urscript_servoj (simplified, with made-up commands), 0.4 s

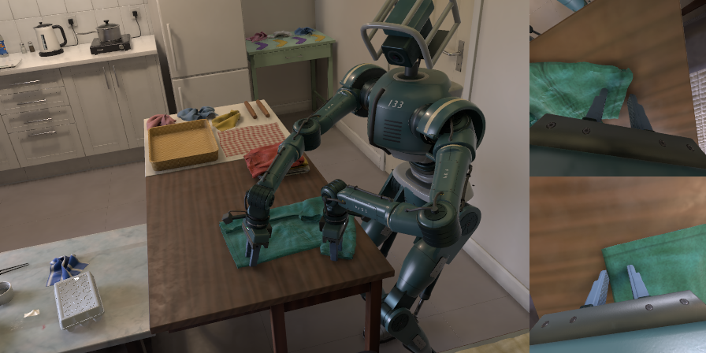R joints 78 -20 -101 22 81 -71 -132, 603 63 796, 22 -6 -97, -6 -100 5, 34. L joints 66 45 -86 117 71 -84 27, 366 150 793, -3 -4 -100, 70 71 -5, 36. Torso joints 350. Base. Camera 890 1117 1656, -28 -83 -48, -93 36 -9
right: servoj([1.3677, -0.3447, -1.7660, 0.3757, 1.4169, -1.2310, -2.2975])
right: rq_move(177)
left: servoj([1.1501, 0.7915, -1.5081, 2.0394, 1.2399, -1.4671, 0.4715])
left: rq_move(171)
set_torso([0.350])
set_base([0.000, 0.000, 0.0000])

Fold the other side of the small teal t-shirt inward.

right: servoj([1.3693, -0.3132, -1.7690, 0.4263, 1.4106, -1.2310, -2.2772])
right: rq_move(211)
left: servoj([1.1432, 0.7836, -1.5128, 2.0494, 1.2296, -1.4649, 0.4855])
left: rq_move(202)
set_base([0.000, 0.000, -0.0001])
